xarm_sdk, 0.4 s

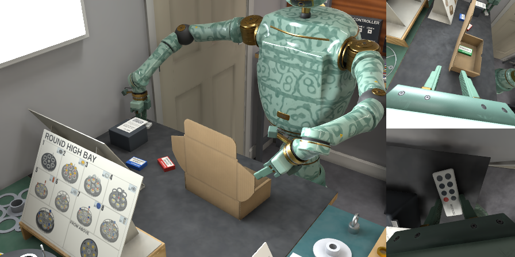R 431 -563 18, 5 3 -100, -90 -44 -6, 42. L 616 259 246, 8 -69 -72, -99 -13 2, 44. Base. Camera 1475 885 1000, -59 -63 -50, -71 70 -4
right.set_servo_cartesian([430.6, -563.4, 17.8, -176.5, 0.2, -63.7])
right.set_gripper_position(321)
left.set_servo_cartesian([615.7, 259.0, 246.1, 178.1, -43.9, -81.0])
left.set_gripper_position(342)
base.move(0.0, 0.0, 0.0)

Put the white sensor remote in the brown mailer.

right.set_servo_cartesian([427.1, -561.8, 40.3, -176.5, 0.1, -63.8])
right.set_gripper_position(257)
left.set_servo_cartesian([615.4, 259.2, 246.1, 178.1, -43.9, -81.0])
base.move(-0.2, 0.2, 0.0)
